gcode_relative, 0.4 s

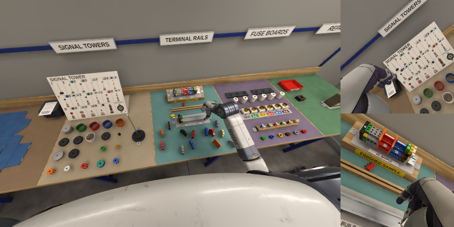R 511 -292 104, 6 12 -99, 99 -12 4, 39, tips 15 10 124, 15 84 126, 6 44 74, -10 40 66, -22 39 59. L 379 505 522, 0 0 -100, -100 0 0, 96, tips 15 12 123, 21 -106 124, 4 -106 125, -13 -107 122, -28 -104 102. Base. Head -9 54. Camera 123 -11 703, 57 -9 -81, -15 -99 0

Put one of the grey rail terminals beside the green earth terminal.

T1 G91 G1 X-35.6 Y-82.8 Z-20.5 A-2.2 B2.3 C-4.9 S39.1
